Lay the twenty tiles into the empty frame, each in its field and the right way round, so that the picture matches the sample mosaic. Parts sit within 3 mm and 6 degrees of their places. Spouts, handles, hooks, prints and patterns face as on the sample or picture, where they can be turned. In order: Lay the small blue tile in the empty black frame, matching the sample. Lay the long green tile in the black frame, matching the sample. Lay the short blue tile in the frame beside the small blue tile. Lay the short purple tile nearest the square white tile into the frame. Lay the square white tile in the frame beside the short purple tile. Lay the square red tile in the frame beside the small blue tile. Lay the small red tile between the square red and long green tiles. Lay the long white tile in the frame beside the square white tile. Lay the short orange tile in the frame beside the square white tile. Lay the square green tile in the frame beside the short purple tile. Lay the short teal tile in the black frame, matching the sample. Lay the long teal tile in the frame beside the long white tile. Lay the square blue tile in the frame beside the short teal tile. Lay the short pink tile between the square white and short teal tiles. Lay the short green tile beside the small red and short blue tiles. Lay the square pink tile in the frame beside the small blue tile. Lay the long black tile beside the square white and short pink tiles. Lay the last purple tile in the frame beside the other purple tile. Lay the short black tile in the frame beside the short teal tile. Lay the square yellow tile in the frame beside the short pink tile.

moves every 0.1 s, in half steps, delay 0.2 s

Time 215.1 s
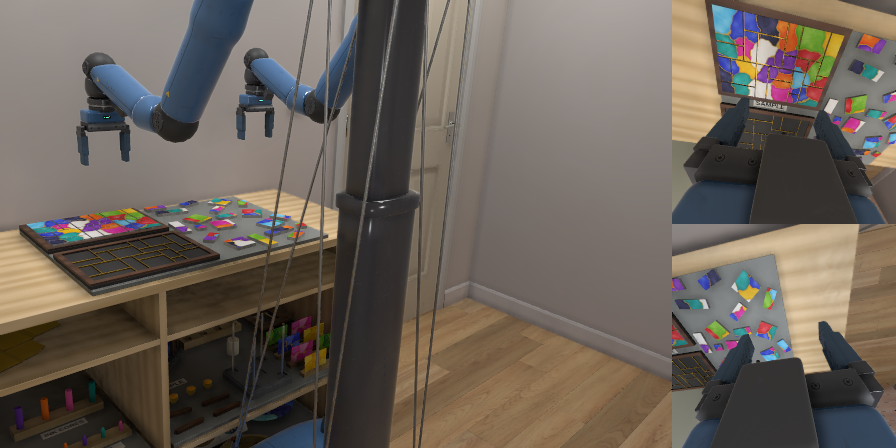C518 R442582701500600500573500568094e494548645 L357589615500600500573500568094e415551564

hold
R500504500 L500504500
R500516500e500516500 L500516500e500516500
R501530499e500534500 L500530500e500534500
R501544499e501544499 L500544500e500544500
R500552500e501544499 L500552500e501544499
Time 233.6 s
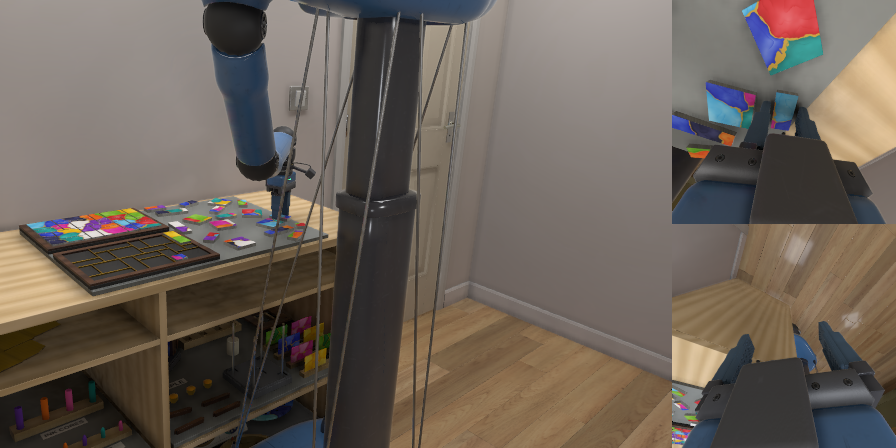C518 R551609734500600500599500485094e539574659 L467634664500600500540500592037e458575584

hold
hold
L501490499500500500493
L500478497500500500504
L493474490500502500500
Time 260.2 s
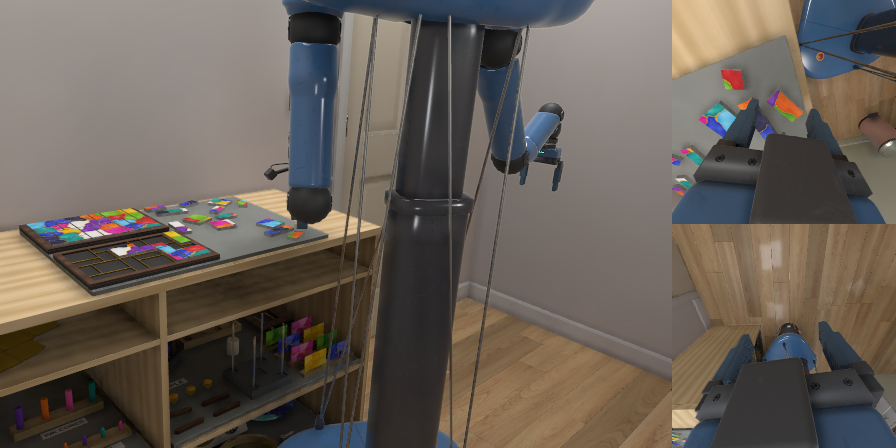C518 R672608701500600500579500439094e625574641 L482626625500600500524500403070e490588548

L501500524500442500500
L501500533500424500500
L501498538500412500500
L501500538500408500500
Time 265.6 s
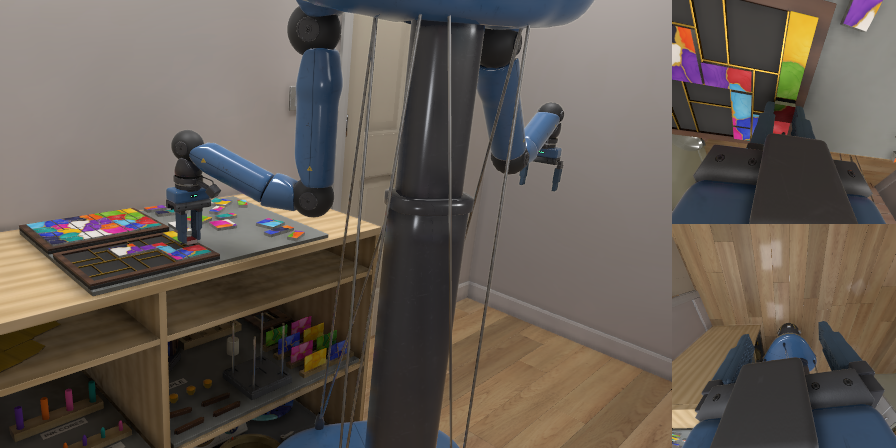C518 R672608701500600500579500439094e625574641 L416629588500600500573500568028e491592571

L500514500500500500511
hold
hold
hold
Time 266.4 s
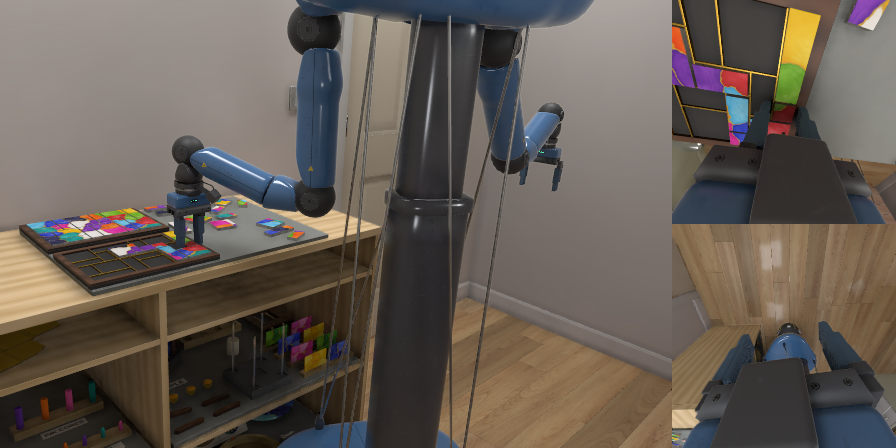C518 R672608701500600500579500439094e625574641 L416632588500600500573500568039e492592571

L491482520499500499496
L484484538500502500500
L476488556500504500500
L470492576500504500500
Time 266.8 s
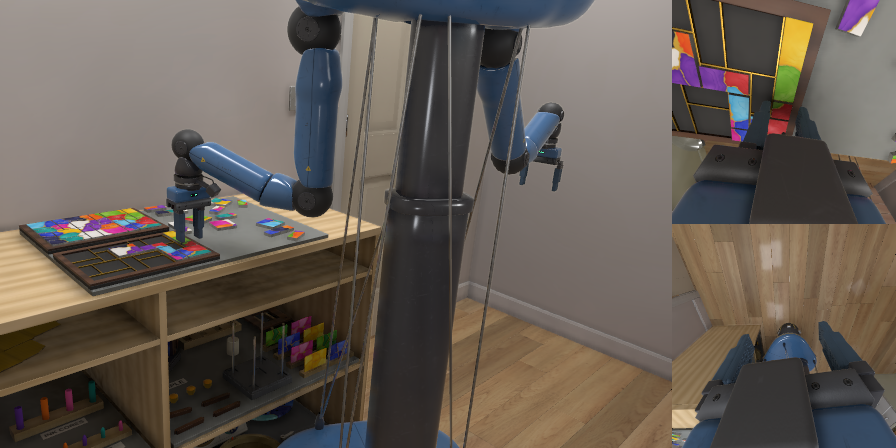C518 R672608701500600500579500439094e625574641 L415628590500600500573500568039e490592571

L464496587500504500500
L463500591500504500500
L464502590501504499500
L469504580503504500500
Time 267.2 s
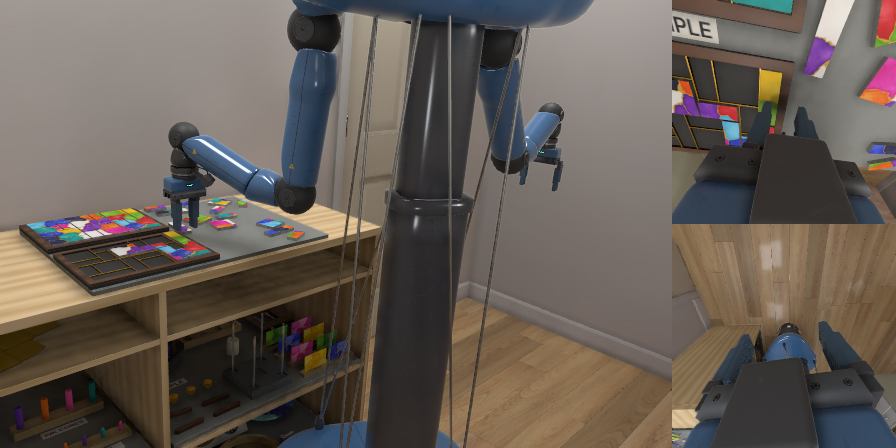C518 R672608701500600500579500439094e625574641 L409626605500600500575500566035e479591575

L475508566501504501500
L482510545
L490510527
L496510510
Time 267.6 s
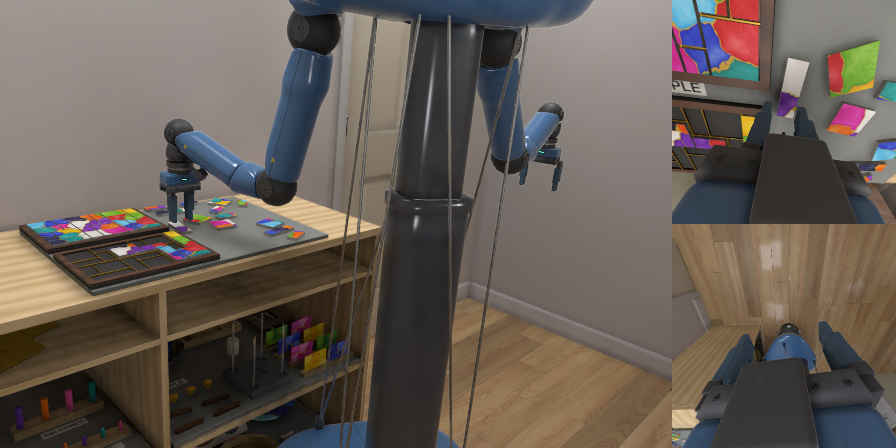C518 R672608701500600500579500439094e625574641 L402627623500600500577500563035e469589583

L499510501
L500506500
L500502500
hold
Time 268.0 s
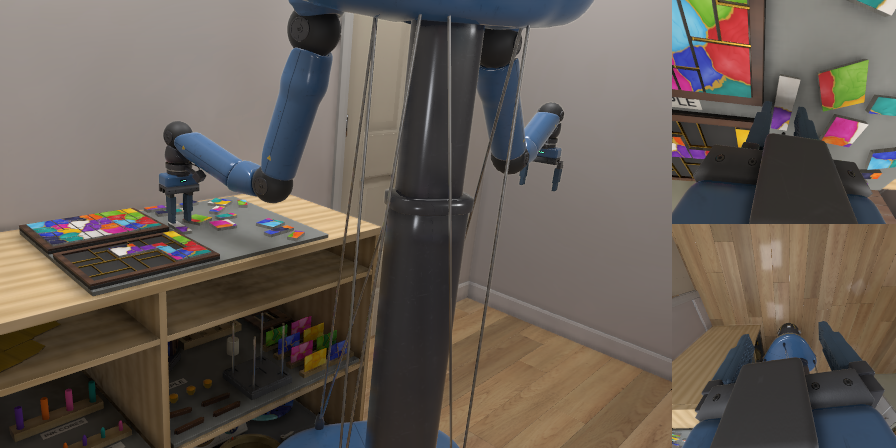C518 R672608701500600500579500439094e625574641 L401630626500600500578500563035e467588585

hold
L501510499
L501518499
L500518500
L500512500500502500488
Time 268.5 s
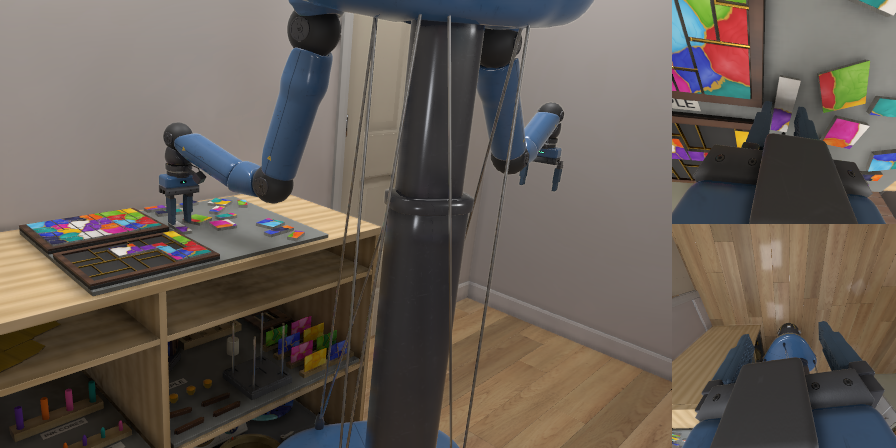C518 R672608701500600500579500439094e625574641 L401631626500600500578500563035e467589585

L500506500
L500502500
hold
L500498500
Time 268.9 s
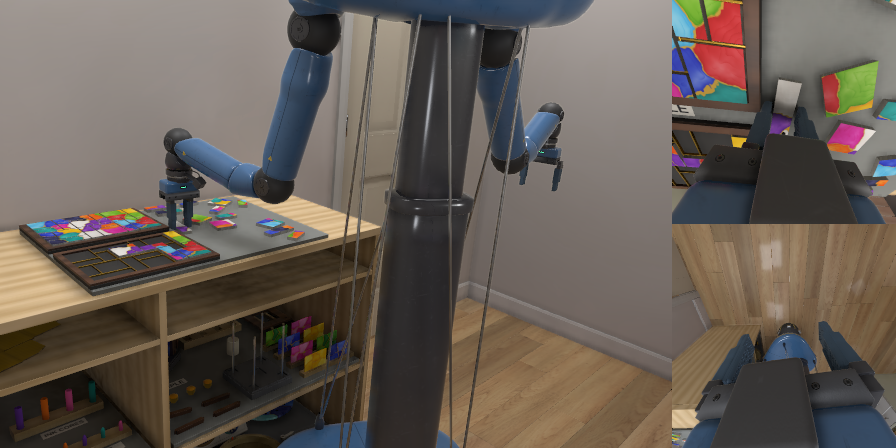C518 R672608701500600500579500439094e625574641 L401634626500600500578500563031e468589584

L500490500
L499478499500498500493
L499472493500490500504
L497472483500480500500
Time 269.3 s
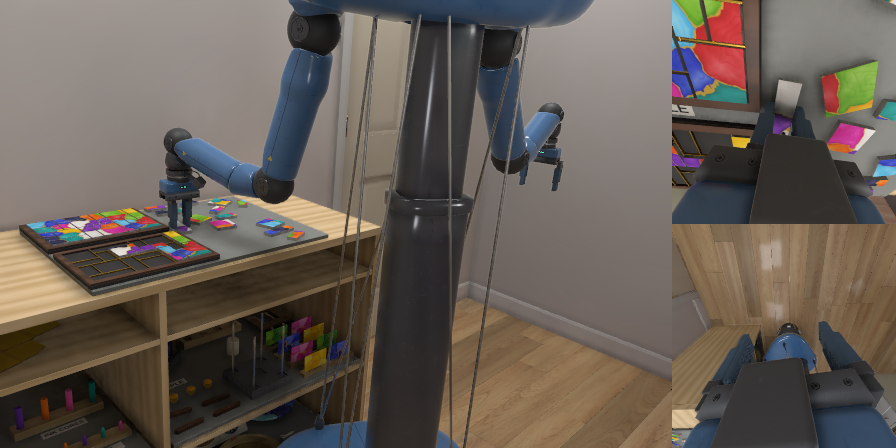C518 R672608701500600500579500439094e625574641 L401633626500600500578500562028e468589584

L496476467500460500500
L495480452500440500500
L494488439500424500500
L491492431500412500500
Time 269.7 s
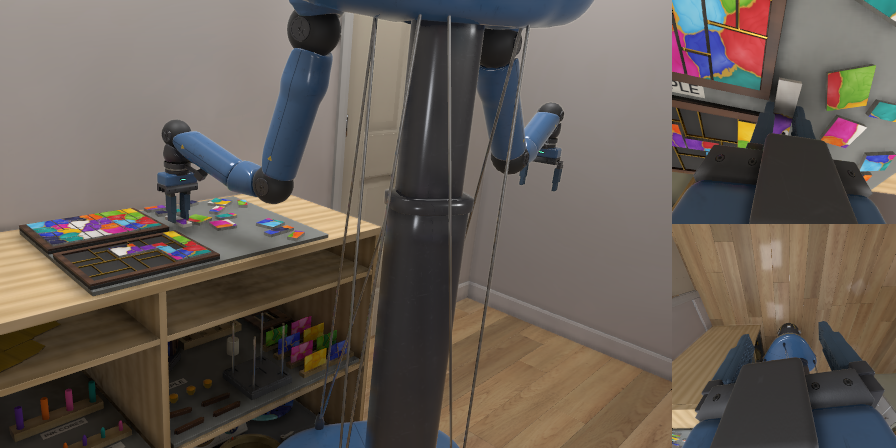C518 R672608701500600500579500439094e625574641 L400628623500600500566500575028e467589584

L493496426500406500500
L493500426499404499500
L490500426499404499500
L490500426500404500500
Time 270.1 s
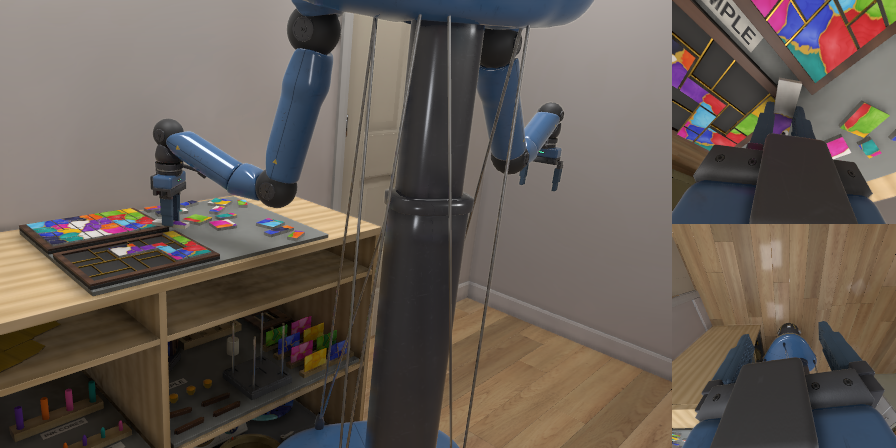C518 R672608701500600500579500439094e625574641 L399626608500600500508500600028e470590579

L491498428500406500500
L493498426499406501500
L491498425499404501500
L491500425500404500500
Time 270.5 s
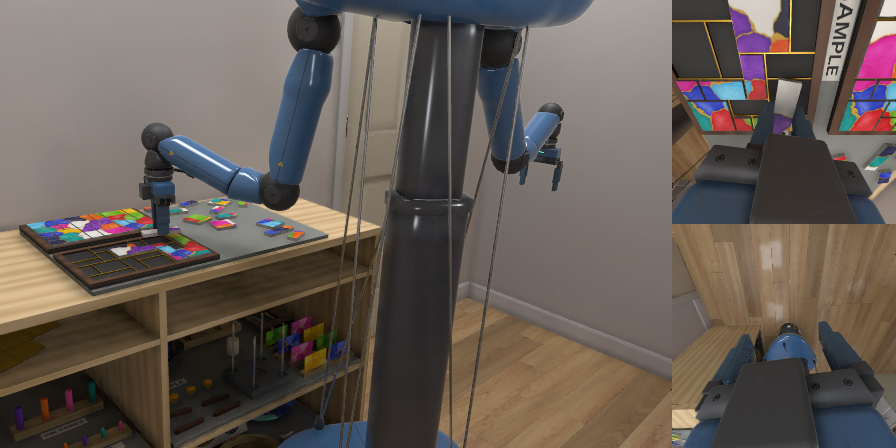C518 R672608701500600500579500439094e625574641 L397626592501600501440500580028e471590575

L491500428500404500500
L491500428499404499500
L491500428499406499500
L491500428499408501500
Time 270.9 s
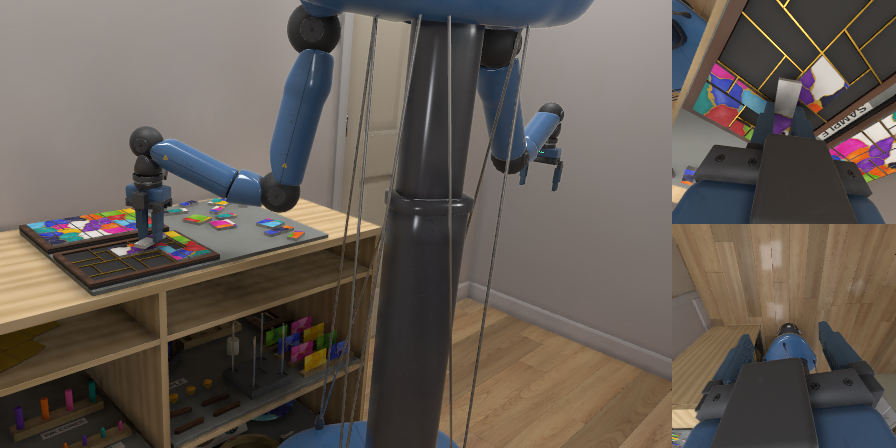C518 R672608701500600500579500439094e625574641 L395626576500600501402500519028e472590573

L493500435499418501500
L494502448499432499500
L496504465499452499500
L498504480499472501500
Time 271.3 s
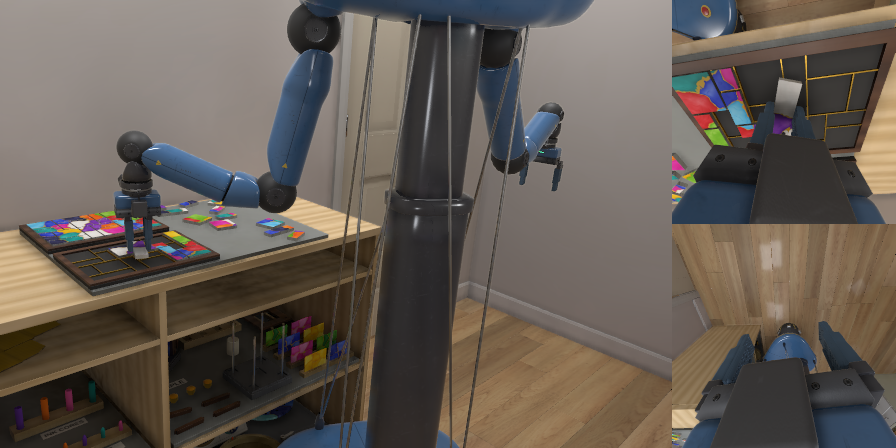C518 R672608701500600500579500439094e625574641 L393626560500600500412500453028e470590570

L499506490500486500500
L500508497500496500500
hold
hold
